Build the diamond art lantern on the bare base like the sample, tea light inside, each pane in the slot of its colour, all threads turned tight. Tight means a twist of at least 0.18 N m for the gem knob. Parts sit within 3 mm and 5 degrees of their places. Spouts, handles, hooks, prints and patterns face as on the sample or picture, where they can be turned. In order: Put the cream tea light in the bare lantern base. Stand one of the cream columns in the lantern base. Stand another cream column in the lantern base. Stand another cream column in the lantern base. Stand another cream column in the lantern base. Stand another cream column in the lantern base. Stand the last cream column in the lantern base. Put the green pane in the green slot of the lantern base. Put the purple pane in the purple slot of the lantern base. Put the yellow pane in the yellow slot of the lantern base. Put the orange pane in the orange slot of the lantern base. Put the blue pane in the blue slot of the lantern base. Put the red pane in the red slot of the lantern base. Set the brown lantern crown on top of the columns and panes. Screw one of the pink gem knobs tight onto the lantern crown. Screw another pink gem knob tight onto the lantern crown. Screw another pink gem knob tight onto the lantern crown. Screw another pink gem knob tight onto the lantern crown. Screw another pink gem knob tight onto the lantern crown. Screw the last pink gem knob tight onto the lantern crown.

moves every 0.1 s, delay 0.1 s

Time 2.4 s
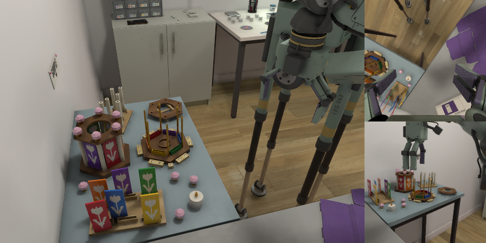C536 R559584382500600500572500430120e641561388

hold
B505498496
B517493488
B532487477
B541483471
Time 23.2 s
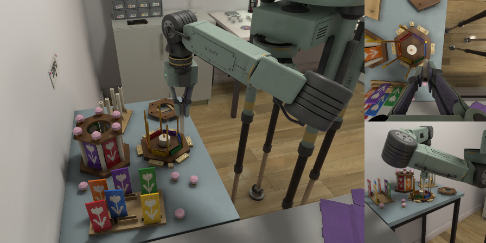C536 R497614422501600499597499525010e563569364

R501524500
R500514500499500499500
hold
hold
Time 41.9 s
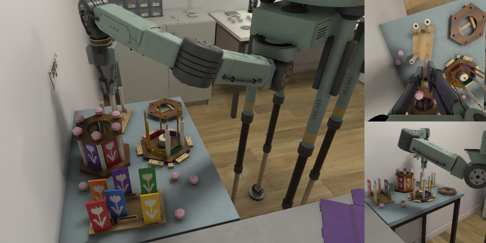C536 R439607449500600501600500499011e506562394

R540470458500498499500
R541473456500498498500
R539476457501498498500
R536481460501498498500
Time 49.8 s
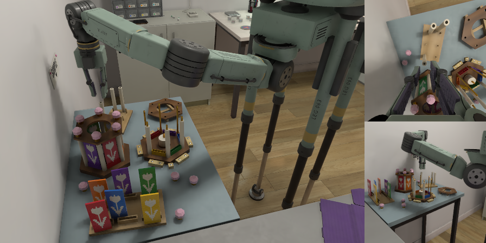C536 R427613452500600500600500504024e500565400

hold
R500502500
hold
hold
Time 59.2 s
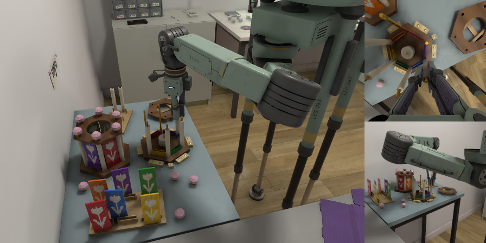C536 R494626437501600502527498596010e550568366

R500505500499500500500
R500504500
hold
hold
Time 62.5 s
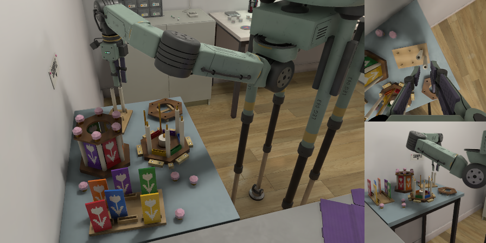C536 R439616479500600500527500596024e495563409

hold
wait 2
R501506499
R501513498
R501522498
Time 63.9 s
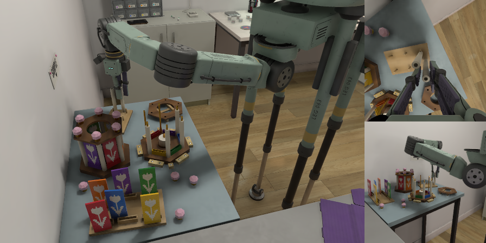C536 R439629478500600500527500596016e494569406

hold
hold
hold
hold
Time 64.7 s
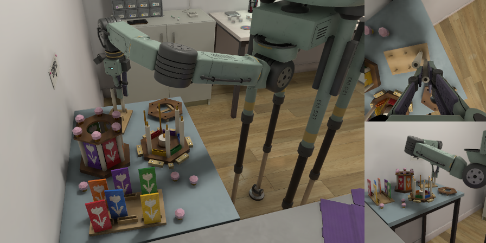C536 R439629478500600500527500596010e494569406

R507465493500494499500
R515455485500486499500
R526451475500478500500e524478479
R535454468499471500500e528486471
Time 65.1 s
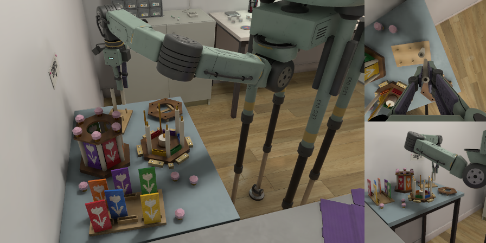C536 R442617476500600500518500598010e498562405

R540461463498467499500e535484469
R541465461498465498500e541480470
R543468459499464499500e541489469
R542472460499467499500e541493471
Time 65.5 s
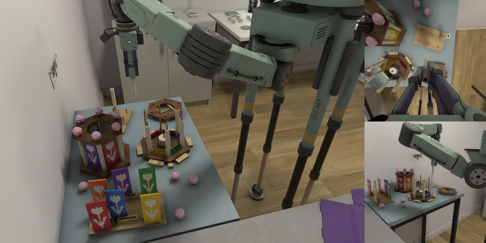C536 R458599461500600499474501596010e513554392

R539479463499472499500e542492475
R534486469498479499500e539491481
R526497477499486499500
R518506484499491499500
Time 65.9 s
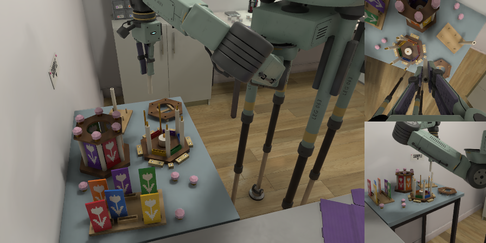C536 R474590447500600497438502579010e530551381

R510513490500494499500
R504515496500496500500
R501511498
hold
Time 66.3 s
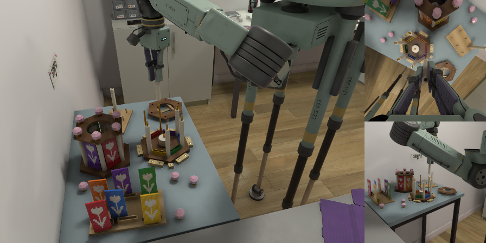C536 R479594442501600497431503572010e536553378

R500500500
hold
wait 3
R500501500500500499500
R500502501500500498500
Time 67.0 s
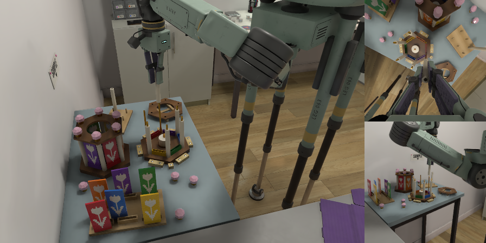C536 R479595442501600497431503572010e536553377

R500503501
R500504501
R500505500
R500506500
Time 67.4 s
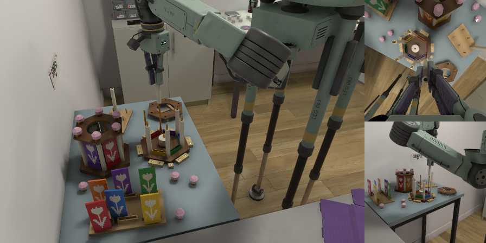C536 R479596442502600497431504572010e535553378

R500506501
R500506501
R500506500
R500505500
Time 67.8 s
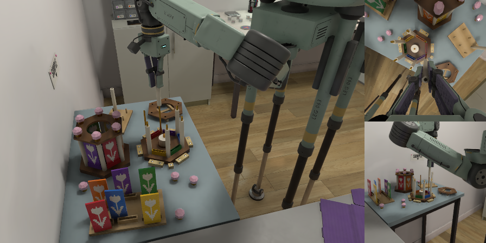C536 R479599443502600497431504572010e535554377

hold
hold
R500505498502500501500
R500513497504500501500
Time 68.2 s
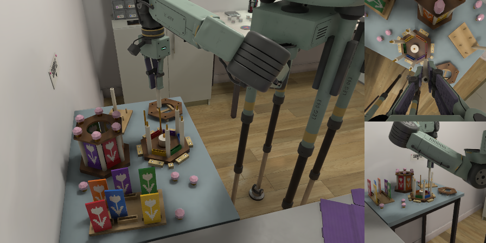C536 R479600442502600497431504572010e535554377

R500525497
R500533499
R500538500501500500500
R500537500502500501500e499521492
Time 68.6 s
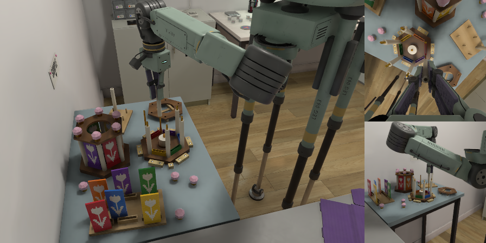C536 R479611442502600500431501572010e536560374

R500530500
R500522501
R500511501
hold
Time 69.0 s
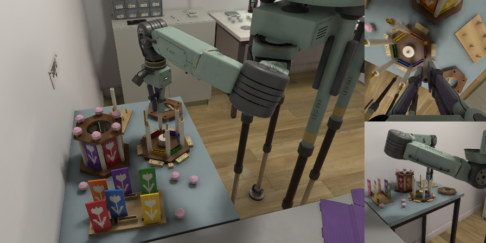C536 R479622442501600502430499572010e536566371

R500500500501500500500
hold
hold
R500501501
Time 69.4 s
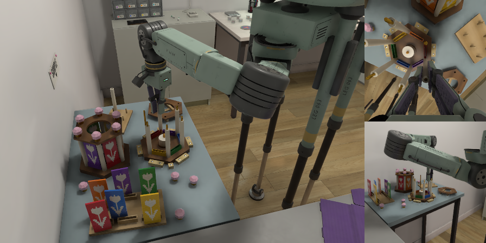C536 R479623442501600502430499572010e536567371

R500502501501500500500
R500504501
R500506501
R500507501
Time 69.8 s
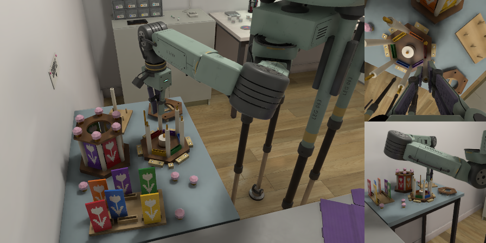C536 R479624442501600502430499572010e536567371

R500507501
R500506500500500500500
R500506500
R500506500
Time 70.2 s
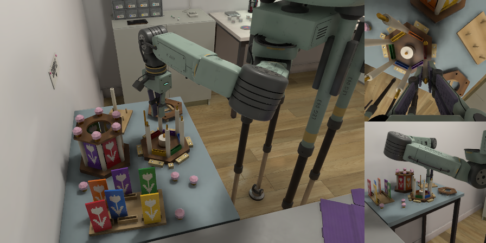C536 R479626442501600502431499572010e536568371

R500505500499500500500
hold
hold
R500500500500500500514
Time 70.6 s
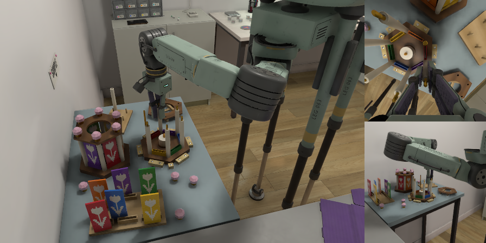C536 R479628442501600501431500572010e535568371

hold
hold
hold
hold
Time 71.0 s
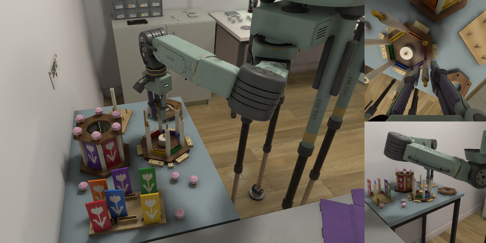C536 R479628442501600501431500572025e535568371

R500495500
R500487500
R500473500
R499459500
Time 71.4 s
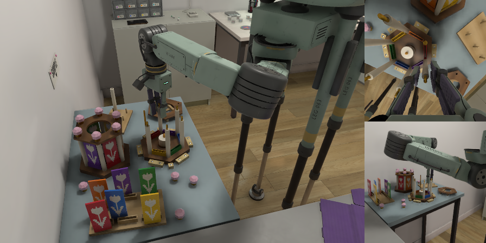C536 R479624442501600501431500572024e535567371

R493456505
R483461512e482484515
R469473523
R456483532
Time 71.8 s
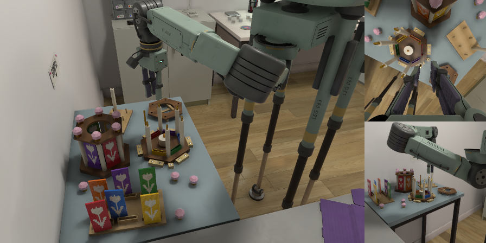C536 R474607445501600501431500572024e534560375

R449492538
R447498540
R448503539
R451507536e458506541
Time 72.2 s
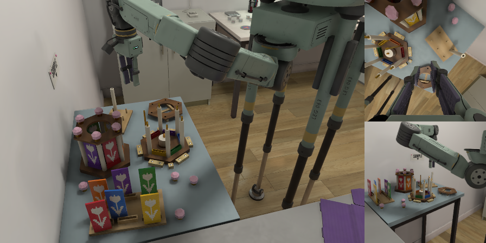C536 R454604460502600501431501572024e514556390

R456510532e464510537
R462513528
R471515521
R479518516
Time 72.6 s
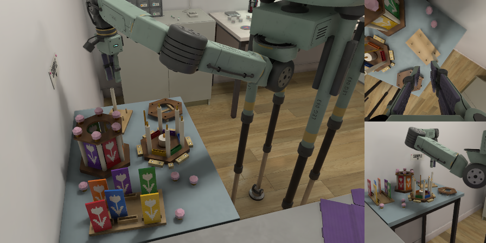C536 R437608472502600501431501572024e499559406

R485520510
R492519505
R497514502
hold
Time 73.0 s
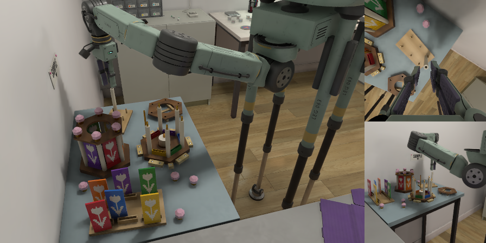C536 R432616476501600501431500572024e494563411

hold
hold
hold
R501506500499500501500
R502513500
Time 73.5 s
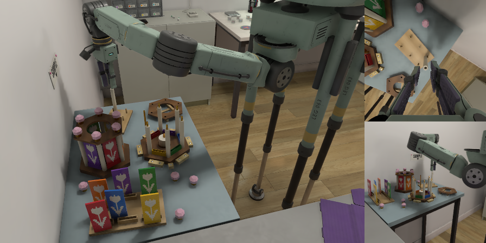C536 R432616476501600501431500572024e494563411

R502521500
R500525500
R500523500
R500517500
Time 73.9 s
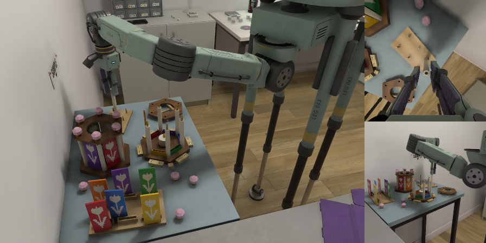C536 R432625476500600500431500572024e493566410

R500509500
R500506500500500500476
hold
hold
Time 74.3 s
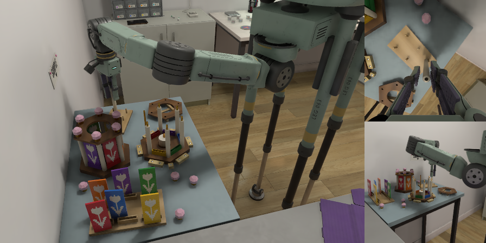C536 R432629476500600500431500572022e493568409

hold
hold
hold
hold
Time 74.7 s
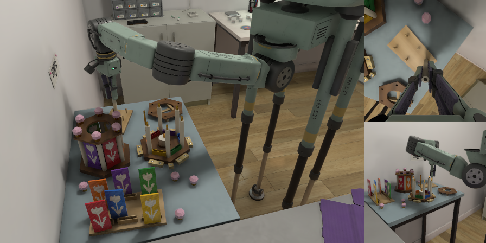C536 R432629476500600500431500572011e493568409

hold
hold
hold
R500492500
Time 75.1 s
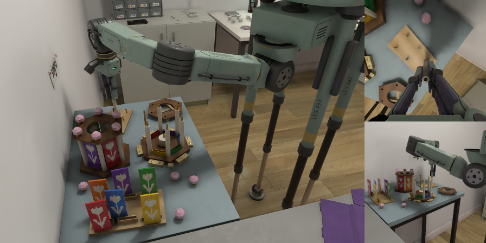C536 R432629476500600500431500572010e493568409

R501483500500499500500
R504470495500495500500
R509461488500490500500
R517456477500483500500
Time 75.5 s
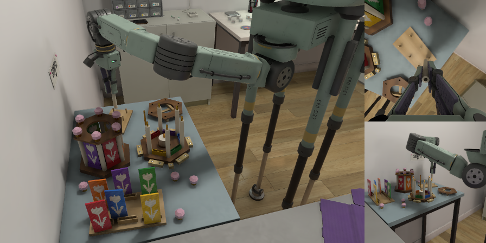C536 R433621475500600500427500569010e494565409

R526458468499477499500e524487473
R531462460499472498500e529491467
R532468458500470498500e534487468
R532470457499468498500e537486470
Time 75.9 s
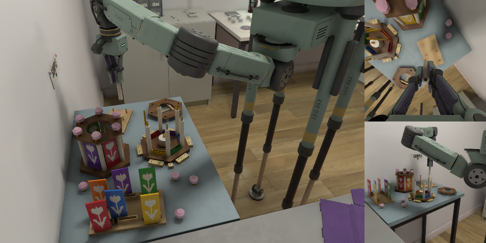C536 R444604461500600500409500541010e504558399

R534471456499467498500e536493470
R534475457499470498500e537495472
R532480459499474498500
R527486464499480499500
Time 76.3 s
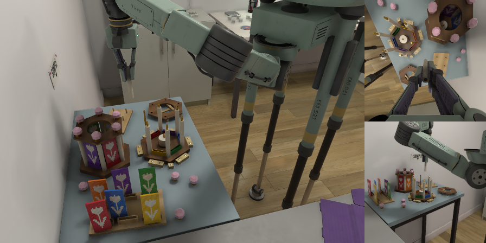C536 R458593444501600499400501498010e520554387

R523493470499485499500
R517502478500490499500
R511508485500493499500
R506512491500495499500
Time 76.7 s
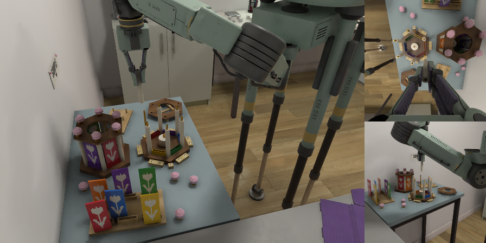C536 R466591433502600499402502479010e533551380

R502514496
R500510499
hold
hold
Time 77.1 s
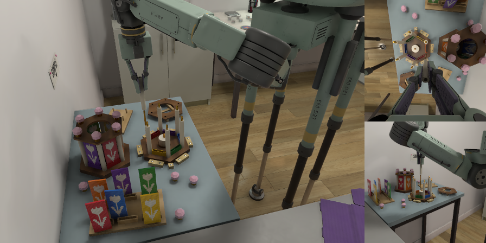C536 R467595431503600499403503475010e535553378

hold
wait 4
R500501500500499499500
R500503499
R500505499
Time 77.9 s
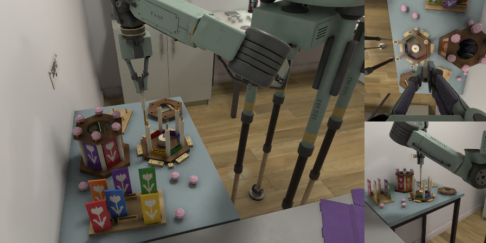C536 R467595431504600499403504475010e535553378

R500506500
R500506500
R499506500
R499506500e498505498
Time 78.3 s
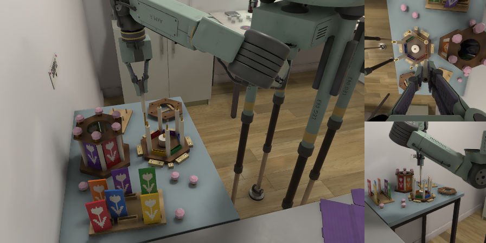C536 R467598431504600499403504475010e535553377

R500506501e498506497
R500504500
R500502500
hold
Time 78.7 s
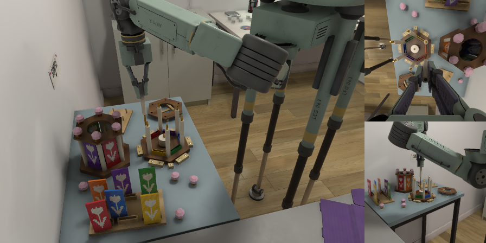C536 R467600431504600499403504475010e535555377

hold
R501506500501501502500
R503513499501501504500
R502524499501501503500
R501533499
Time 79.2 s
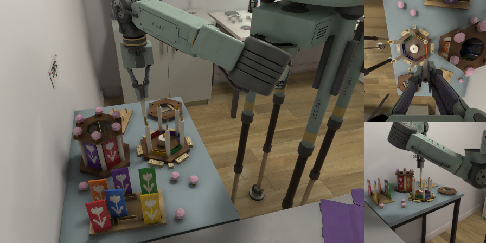C536 R468602431501600500403501475010e536557375

R500539500501500501500
R500538500
R500530500500500502500
R500521500e499512496
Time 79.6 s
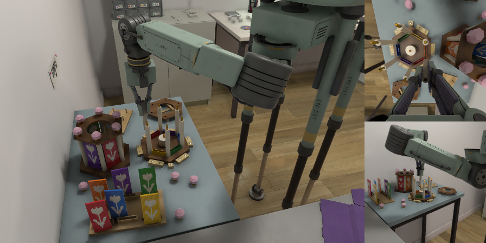C536 R468617431500600501403500476010e537563372

R500510500
hold
R500500500
hold
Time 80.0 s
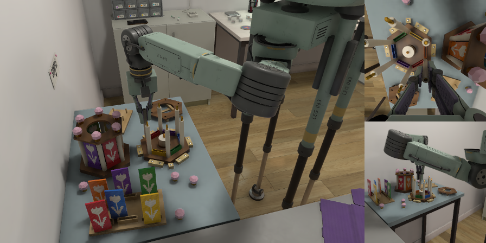C536 R468623431499600501403499476010e537566371

hold
R499501500
R499502501
R499504501
R499506501
R499507500
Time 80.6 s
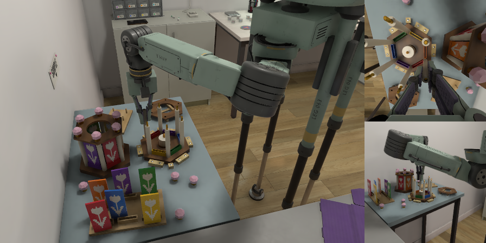C536 R468623431499600500403499476010e536566371

R500506500501499500500
R500506500
R500506500500500499500
R500506500
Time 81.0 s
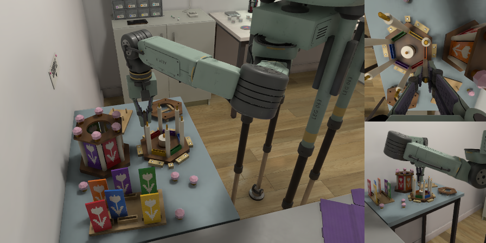C536 R468626431499600501403499475010e536567371

R500505500
hold
hold
hold
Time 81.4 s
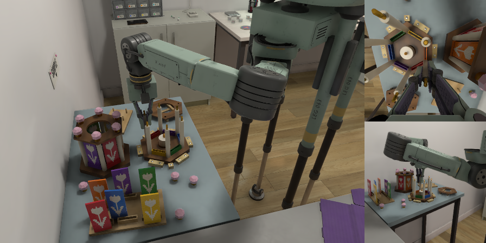C536 R468628431500600501403500475010e536568371

R500500500500500499514
hold
R500500500500500500500
hold
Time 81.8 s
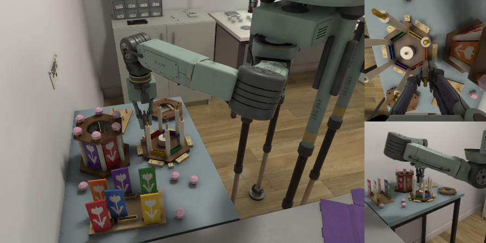C536 R468628431501600501403501476018e535568371

hold
hold
R500496500
R500488500
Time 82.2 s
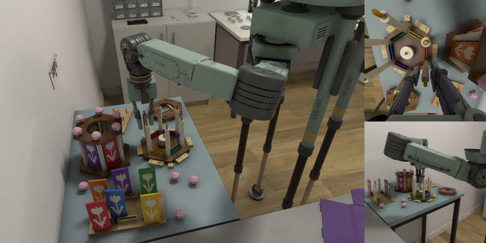C536 R468628431500600501403501475024e535568371

R500476500500501500500
R500463499500502500500
R501458490500509500500
R503464474500520500500e513500495
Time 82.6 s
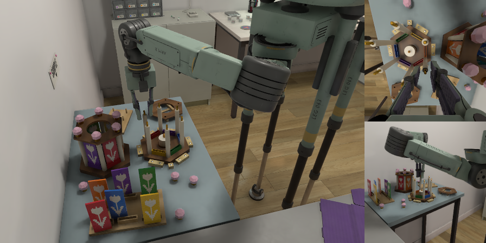C536 R468616431500600501402500478024e536564372

R505474457500533500494e519513488
R506485446500544500500e522522485
R507492441499550500500e522527485
R507497439499553500500e521527487
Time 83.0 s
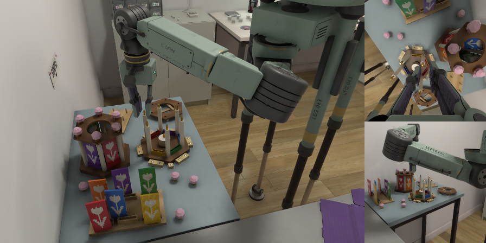C536 R470606413500600501404500527018e544567368

R507501440499553500500e524513491
R506504443499550500500e529493496
R506507448499545500500e530481500
R506509455499537500500e522486501
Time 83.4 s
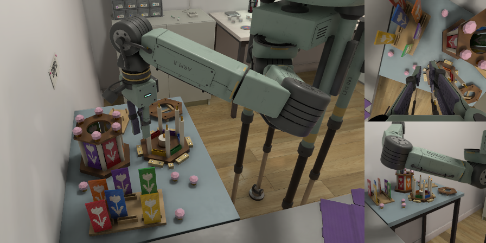C536 R473607389500600501446500584018e554572364

R505513464499528500500e517494500
R503517473499521500500e512499499
R502518483499514500500
R501517491500509500500
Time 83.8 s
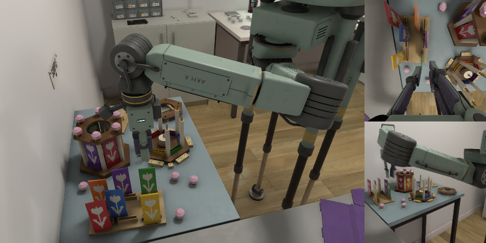C536 R475612375501600500481500598018e562569364

R500513497500505500500
R500507499
hold
hold
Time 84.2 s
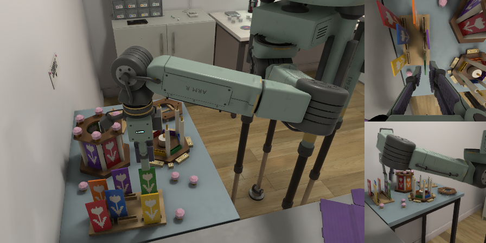C536 R475617374501600500487500599018e563572363

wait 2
R500505500500499501500
R501512500500497501500
R501520500
R500523500501498500500
